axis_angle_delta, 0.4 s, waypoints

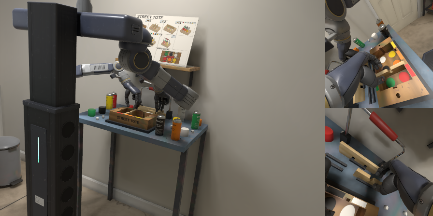R 577 -102 82, 0 0 -100, 100 1 0, 25, tips 15 27 125, 24 67 125, 6 67 125, -10 40 66, -21 39 60. L 462 18 98, -2 -1 -100, -8 100 -1, 28, tips 15 -25 124, 24 -68 125, 7 -68 126, -10 -41 63, -22 -40 57. Base. Camera -727 -706 460, 88 39 -25, 43 -90 11

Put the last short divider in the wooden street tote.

right position: 0.0 0.0 0.0; gripper: 2.6; thumb: 0.0 0.0 0.0; index: 0.0 0.0 0.0; middle: 0.0 0.1 0.1; ring: 0.0 0.0 0.1; little: 0.0 0.0 0.1
left position: 1.4 3.1 0.8; rotation: 0.02 0.01 1.00 24.8; gripper: 2.7; thumb: 0.0 -0.1 0.0; index: 0.0 0.0 0.0; middle: 0.0 0.0 0.0; ring: 0.0 0.0 0.2; little: 0.1 0.0 0.2
base: 0.0 0.0 0.0
